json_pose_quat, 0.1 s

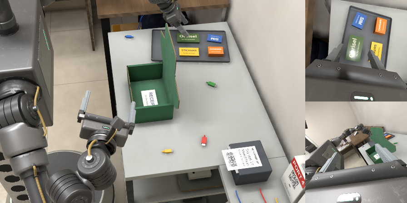R 322 -284 372, 22 97 -7, 93 -23 -27, 110. L 684 330 71, 57 -11 -81, -18 -98 0, 76. Base. Camera 326 -899 1120, 11 62 -78, 99 -16 1
{"right": {"position": [0.322, -0.284, 0.372], "rotation": [0.495, -0.629, -0.373, -0.469], "gripper": 0.110}, "left": {"position": [0.684, 0.330, 0.071], "rotation": [0.028, 0.948, -0.085, 0.305], "gripper": 0.076}, "base": [0.000, 0.000, 0.000]}

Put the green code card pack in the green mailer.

{"right": {"position": [0.323, -0.284, 0.372]}, "left": {"position": [0.695, 0.328, 0.049], "rotation": [0.027, 0.947, -0.080, 0.308]}}
